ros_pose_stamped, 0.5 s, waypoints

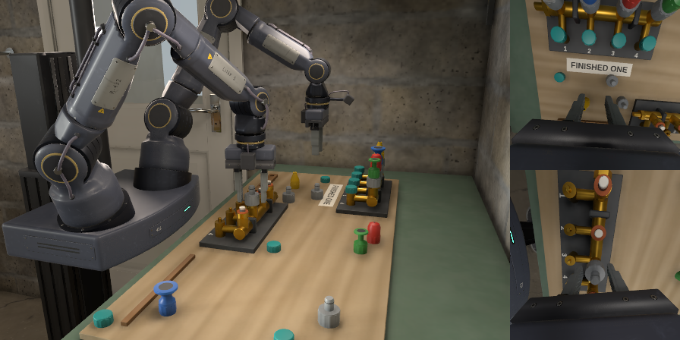R 374 20 101, 0 0 -100, 98 18 0, 45. L 461 343 145, 0 0 -100, 1 -100 0, 37. Base. Camera 715 -909 447, -32 91 -27, 94 33 -3
right_pose: {position: {x: 0.3739, y: 0.0197, z: 0.1005}, orientation: {x: -0.640, y: -0.768, z: 0.001, w: 0.000}}
right_gripper: {position: 0.0447}
left_pose: {position: {x: 0.4611, y: 0.3434, z: 0.1446}, orientation: {x: 1.000, y: 0.005, z: 0.001, w: 0.000}}
left_gripper: {position: 0.0370}
base: {forward: 0.0000, left: 0.0000, turn_left: 0.000}

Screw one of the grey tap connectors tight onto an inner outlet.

right_pose: {position: {x: 0.3746, y: 0.0199, z: 0.1005}, orientation: {x: -0.098, y: -0.995, z: -0.002, w: 0.000}}
base: {forward: -0.0001, left: 0.0001, turn_left: 0.000}
